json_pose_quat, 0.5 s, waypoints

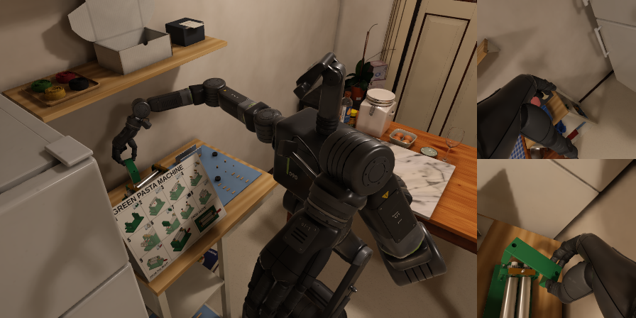R 396 -641 238, 0 8 -100, 99 -10 0, 25, tips 15 27 124, 23 68 126, 6 67 124, -10 43 56, -22 42 50. L 515 322 622, 0 0 -100, -100 0 0, 96, tips 15 12 123, 21 -106 124, 4 -106 125, -13 -107 122, -28 -104 102. Base. Camera 746 514 1090, -50 -62 -61, -77 63 -2
{"right": {"position": [0.396, -0.641, 0.238], "rotation": [0.028, -0.741, -0.670, -0.027], "gripper": 0.025, "thumb": [0.015, 0.027, 0.124], "index": [0.023, 0.068, 0.126], "middle": [0.006, 0.067, 0.124], "ring": [-0.010, 0.043, 0.056], "little": [-0.022, 0.042, 0.050]}, "left": {"position": [0.515, 0.322, 0.622], "rotation": [0.001, -0.707, 0.707, 0.002], "gripper": 0.096, "thumb": [0.015, 0.012, 0.123], "index": [0.021, -0.106, 0.124], "middle": [0.004, -0.106, 0.125], "ring": [-0.013, -0.107, 0.122], "little": [-0.028, -0.104, 0.102]}, "base": [0.000, 0.000, 0.000]}

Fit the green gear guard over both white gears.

{"right": {"position": [0.447, -0.633, 0.204], "rotation": [0.027, -0.603, -0.797, -0.028], "gripper": 0.010, "thumb": [0.018, 0.057, 0.112], "index": [0.022, 0.050, 0.120], "middle": [0.005, 0.053, 0.119], "ring": [-0.010, 0.044, 0.056]}, "left": {"rotation": [-0.001, -0.707, 0.707, 0.000]}}
